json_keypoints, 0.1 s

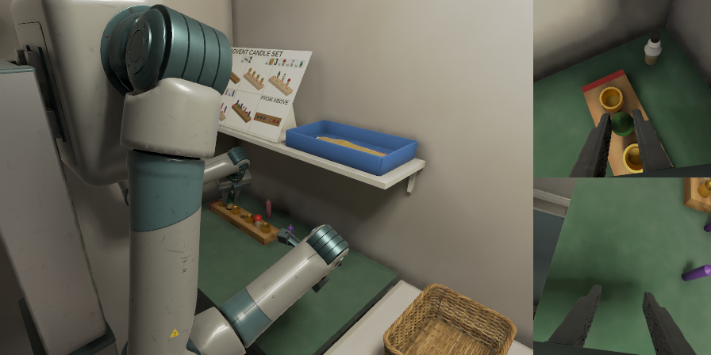R 336 -213 97, 18 47 -87, 98 1 21, 59. L 544 343 67, 14 48 -87, 96 -29 0, 30. Base. Camera -149 -649 705, 61 68 -41, 74 -67 0
{"right": {"points": [314.6, -269.4, 200.5, 297.4, -213.4, 88.6, 374.7, -213.0, 104.8]}, "left": {"points": [526.5, 285.6, 170.9, 567.7, 335.5, 66.8, 519.7, 350.1, 66.9]}, "base": [0.0, 0.0, 0.000]}

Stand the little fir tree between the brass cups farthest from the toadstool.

{"right": {"points": [314.6, -269.2, 200.5, 297.4, -213.2, 88.6, 374.7, -212.8, 104.8]}, "left": {"points": [526.0, 285.5, 165.1, 552.7, 339.8, 60.9, 533.6, 345.6, 61.0]}, "base": [-0.1, 0.0, 0.000]}
